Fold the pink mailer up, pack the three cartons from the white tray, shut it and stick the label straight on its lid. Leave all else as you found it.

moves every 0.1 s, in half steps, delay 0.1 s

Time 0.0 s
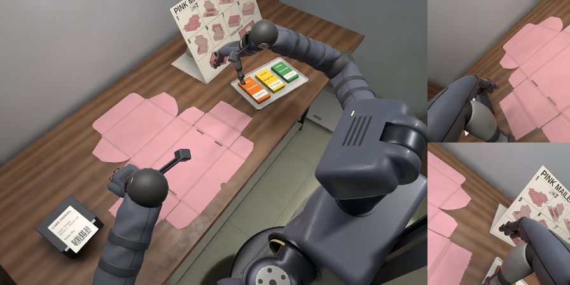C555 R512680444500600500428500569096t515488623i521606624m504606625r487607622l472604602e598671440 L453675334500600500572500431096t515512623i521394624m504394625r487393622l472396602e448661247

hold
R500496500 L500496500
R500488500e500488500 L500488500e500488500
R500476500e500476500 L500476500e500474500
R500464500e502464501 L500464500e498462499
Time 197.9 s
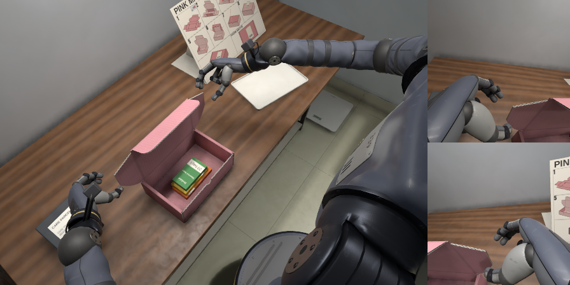C555 R494671416444567450434500575049t515513625i524578625m506578626r490540566l479540559e617643417 L434671338534567566589500454048t515484624i524422625m506422625r490460566l478461560e480637225

R489500486500502500500t500504500i500495500m500494500 L514502513t500496500i500505500m500505500
R491498487t500504500i500495500m500494500 L511500514i500505500m500505500
R490498484t500505500i500495500m500494500 L511500514t500496500i500505500m500505500
R490500484t500505500i500495500m500494500 L513500515500498500500t500497500i500505500m500505500
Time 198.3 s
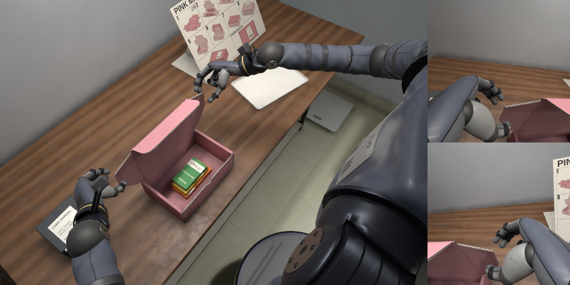C555 R491671413444567451435500576038t515518625i524572625m506570626r490540566l479540559e615646416 L436671341534567566589500455037t515480624i524428625m506428625r490460566l478461560e480639227

R490502484500502500500t500505500i500495500m500494500 L513500515t500496500i500505500m500505500
R491500487t499505500i500495500m500494500 L511498514t500496500i500505500m500505500
R489500486500502500500t499505500i500495500m500494500 L511498514i500505500m500505500
R491500487t500505500i500495500m500494500 L511500514t500496500i500505500m500505500
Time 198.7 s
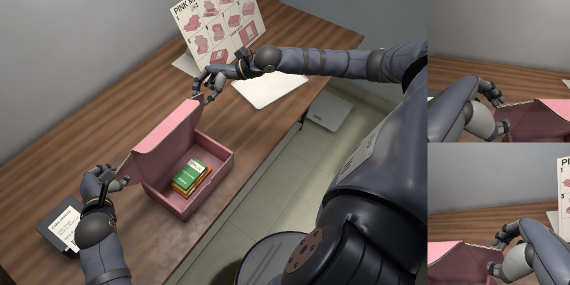C555 R489671409443567452435500576025t515524625i524565625m506563626r490540566l479540559e613648414 L439671344533567567590500456027t515476624i524434625m506434625r490460566l478461560e481641229

R494500490t500506500i500495500m500494500e494502499 Lt500496500i500505500m500505500
Rt500506500i500494500m500494500e498498504 L503500504t500496500i500505500m500505500
Rt500506500i500494500m500494500 Lt500496500i500505500m500505500
Rt500506500i500494500m500495500 Lt500496500i500506500m500505500
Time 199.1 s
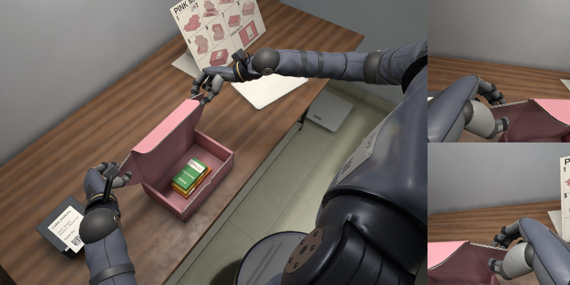C555 R488671407443567452436500577014t515529625i524560626m506556626r490540566l479540559e611649413 L440671346533567566590500456018t515472624i524440626m506440625r490460566l478461560e481643231

Rt500506500i500494500m500497499 Lt500496500i500506500m500505500
Rt500506500i499495500m500498499 Lt500496500i500506500m500505500
Rt500505498i499498499m500496498 Lt500496500m500505499
R501500498500502500500t501512495i498495497m499492496r500500498l500500498 L501500498500496500500t500496500
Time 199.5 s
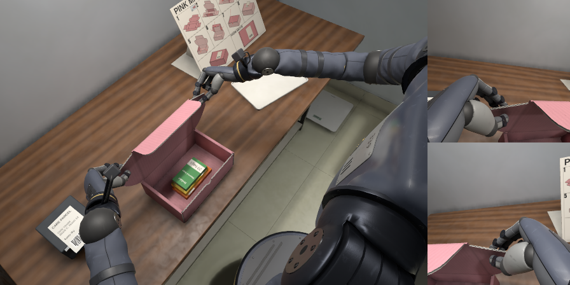C555 R488671407443567452436500576002t515536625i524552626m507552626r490540566l479540559e612649413 L440671346533567567590500456005t515467624i524447626m506446626r490460566l478461560e481643231

R505500494500516500500t502519492i498493496m499488494r500500497 L508502497500484500500t500495500m500501499
R510500489500530500500t502520492i498492496m498487493l501500497 L514500494500470500500t500496499i499504499m500502499
R511500486500538500500r500500497 L518500491500462500500t501489496i498507497m499507497r500500498l501499498
R512498484500540500500t503520492r500500497l501501498 L519500493500460500500t502482492i497511495m499511494r500500497
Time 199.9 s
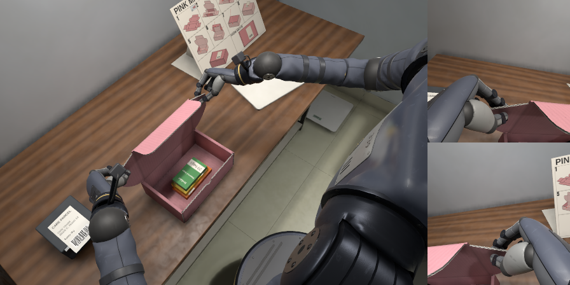C555 R489671407438567458444500583000t515538624i523550624m508551626r490540563l479540557e612654408 L441671346525567570594500466001t515464625i524450626m507447626r490460566l478461560e486647230

R510500485500540500500l500500498 L518500495500460500500t503480492m499512494l501500497
R508500484500540500500i499494498m499486493r500500497l500500498 L517498497500462500500m498512494r500500497l501500497
R506500478500540500500e475538428 L522498500500462500500r500500497
R507500472500540500500t505519493m500485492r500501497l500501498e470534428 L529500501500460500500t504481493i497508497m497513493r500500497l500500498
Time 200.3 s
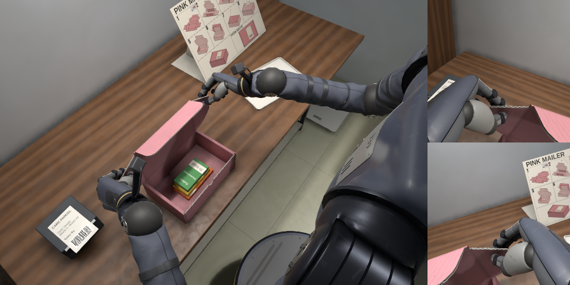C555 R490671405430567475466500594000t514538624i523549624m506552626r490540561l479540555e610664393 L443671344507567574600500491000t514463623i523452625m509448625r490460563l479461557e500659236

R505502467498540499500 L534500503500460500500t506481493r500500497l500500498
R501502461497540501500 L539502508500462500500
R493502454497538501500i497492496m500484491r500501498l500501498e452516443 L542502518501462498500t508482493i498510496r500499497l500499498
R489502450500538500500e445504471 L544504524501462498500e561524572
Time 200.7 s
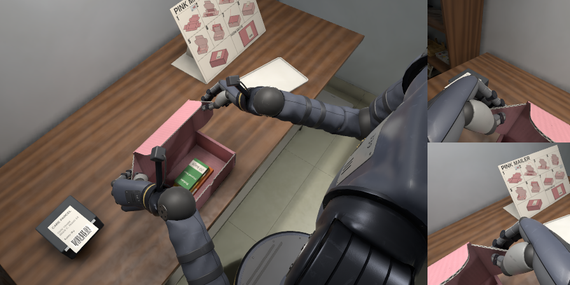C555 R492671400426567499499500600000t514539624i524551625m505552626r490541558l478541553e603670378 L449670344483567572597501523000t512462623i523451625m502449625r490460559l479460554e516669248

R485506448501536503500i497490495m499488493r500501499e444500477 L546508529504464502500t505481493i497512495m503509495l500499498e542514556
R488510447504530506500e458504462 L550512526506470505500e534508536
R506520450506516512500t501520492m498490494r499502499e502508463 L550520506511482510500t501479492m502504498r499499499e539502492
R523530449509504518500e544508477 L550530489514496513500e546496451
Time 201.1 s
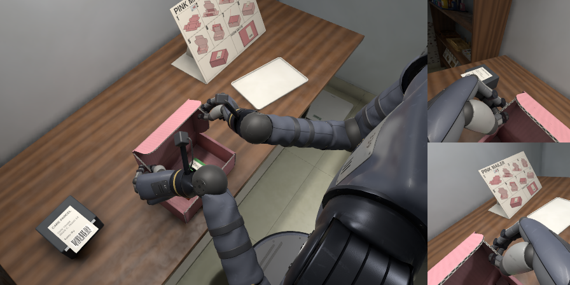C555 R491671392427565521526498597000t519537624i523553625m508551625r490542556l478542551e593671371 L457671347463565566588501548000t518464624i526448626m505453623r490459557l479459552e527673259

R532542453511494519500t497519492m496487493 L549542481515506516500i493516493r499499499l500499499e547490431
R531548459511490519500 L546548482514510518500e540486431
R525556466512490517500t497517493i497487495 L538556485512510517500t498481493i495517493r500498499e532484438
R521558470513490515500 L529558485511510514500e525482448
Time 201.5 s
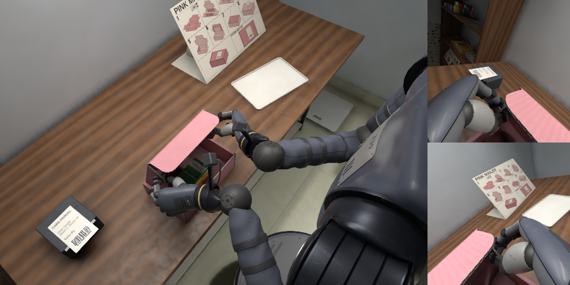C555 R498677384419552528529493596001t519538624i524555626m509553626r489543556l478542551e604673368 L465677342453552572586507551000t518463624i520447626m506450625r490458556l478458551e536671247

R522558477512490512500e548498497 L522558482511510514500e515484456
R522554486511490510500e541498498 L518552482507508512500
R512536493t497518493i498486495 L511536492504508506500
Lt497481493i498516494
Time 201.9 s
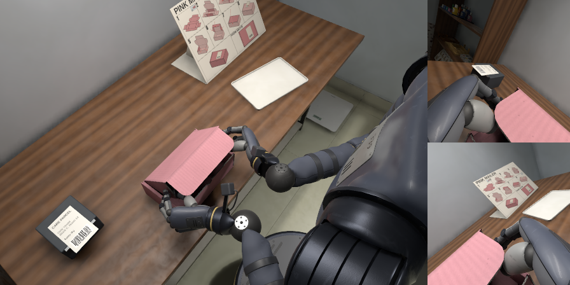C555 R503686381414542529527487596000t518538624i523555626m509551626r489543556l478542551e614672368 L469686337451542576586513549000t518463624i522447626m506451625r490457556l478458551e541668237

L503506504
Ri497490496
Lt496480492i496515494m499505497
hold
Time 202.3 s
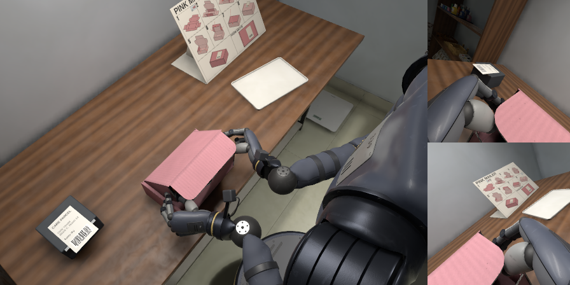C555 R505689381413540529526486596000t518537624i525553626m508550625r489543556l478542551e615672368 L470689336451540578587514548000t518464625i524448626m506452624r490457556l478458551e540667236

Rt497515495i497491497m497491496 Lt496475489i494518492m500506497
Rt499505499i499497499m499497499 Lt499463479i492525487m499512492r500500501l500500501
Rt500499500i500501500m501501500 Lt500458475i490527485m499515491
Rt500498500i501502500m501503500 Lt499458474i490527485m498515491
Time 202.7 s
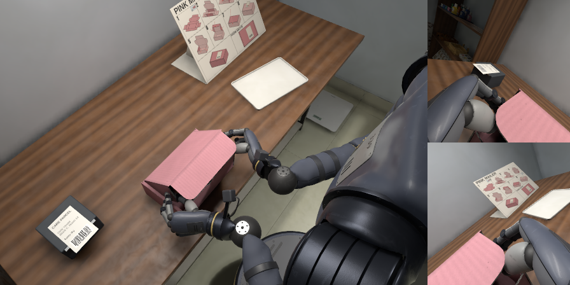C555 R505689381413540529525486596001t518536625i524554626m508550626r489543556l478542551e615672368 L470689336451540577587514548000t519463624i525449626m507452624r490457556l478458551e540667236

Rt499497499i500502499m501504499 Ll501500499
Rt499496499i500503499m500505499 Lr500500499
Rt498487500i500512499m500516500r500498504l501498504
R498502499500498500500t498477499i500519498m499522500l500499503
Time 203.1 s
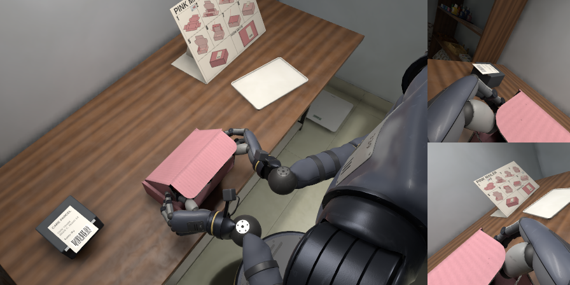C555 R504689380413540528525487596010t518533624i525559626m509555625r489543556l478542551e615672368 L470689336451540577587514548000t518463624i524449626m506452624r490457556l478458551e540667236

Rt497467498i498528497m499524500r500498507l501498506
R498502499t498471497i498520499m498517500r500500504
Rt498479497i499508501r500500504l500500503
R498500499t501490498i500498501l500500502
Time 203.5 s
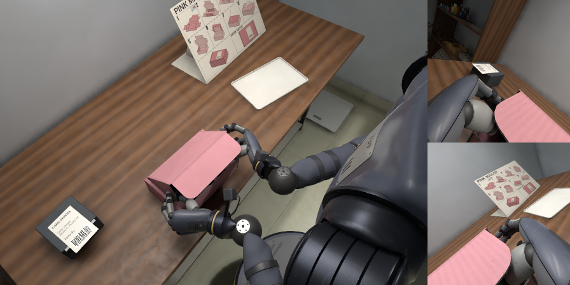C555 R504689380412540527524487596071t515499622i523587624m507581625r490541563l479539557e615672368 L470689337451540578587514547000t518463624i524449626m506453624r490457556l478458551e540667236

Rt501499500i500496501r500500502
Rt500504501
Rt500507501r500500501l501500501 Lt499459475m499513492
Rt500508501r500499501
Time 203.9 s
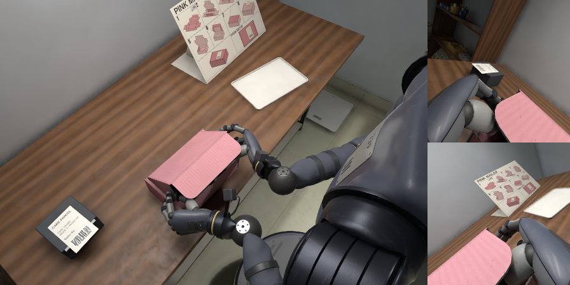C555 R504689380412540527524486596072t515496622i523584625m507583625r490541565l478539559e615672368 L470689337452540578587514547000t518463624i524449626m506453624r490457556l478458551e540667236

Rt500507500
Rt500505500r500499501
Rt499503500 Lt498459474
Rt500503500
Rt500502501
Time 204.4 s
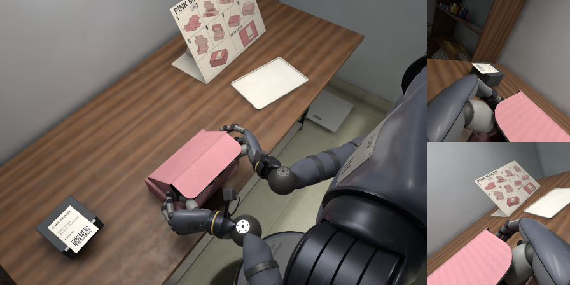C555 R504689380412540527524486596064t515505622i523583625m507583625r490540566l479539559e615672368 L470689337452540578587514547000t517463624i524449626m506453624r490457556l478458551e540667236

Rt500502501
R504500497t500502501
R518500486t500503500
R535500473 Lt497458475m499512493
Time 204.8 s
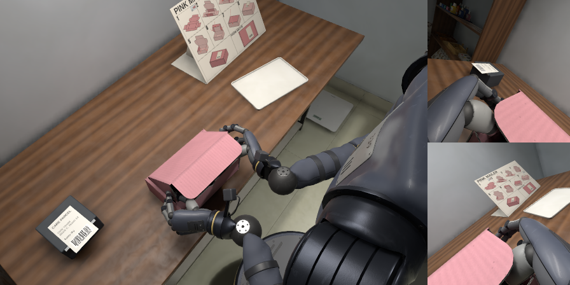C555 R504689380412540527524486596061t515507623i523583625m507583625r490540566l479539559e615672368 L470689337452540578587514547000t517463624i524449626m506453624r490457556l478458551e540667236

R546500469498500499500t500501500
R550500475495498497500t500501501
R554498495483492494500t500501501
R557494516474486490500e570470549
